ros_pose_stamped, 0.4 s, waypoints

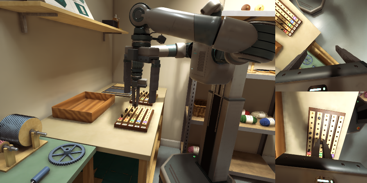R 546 57 881, -1 -1 -100, -92 38 0, 11. L 603 460 1065, 0 0 -100, -50 87 0, 128. Base. Camera 708 1022 1229, -17 -95 -26, -99 16 5
right_pose: {position: {x: 0.5458, y: 0.0566, z: 0.8806}, orientation: {x: 0.557, y: -0.831, z: 0.000, w: 0.005}}
right_gripper: {position: 0.0108}
left_pose: {position: {x: 0.6031, y: 0.4600, z: 1.0648}, orientation: {x: 0.260, y: -0.966, z: 0.002, w: 0.001}}
left_gripper: {position: 0.1280}
base: {forward: 0.0000, left: 0.0000, turn_left: 0.000}

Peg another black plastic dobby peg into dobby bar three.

right_pose: {position: {x: 0.5460, y: 0.0884, z: 0.8683}, orientation: {x: 0.557, y: -0.831, z: -0.001, w: 0.000}}
right_gripper: {position: 0.0070}
left_pose: {position: {x: 0.6032, y: 0.4596, z: 1.0652}, orientation: {x: 0.260, y: -0.966, z: 0.002, w: 0.001}}
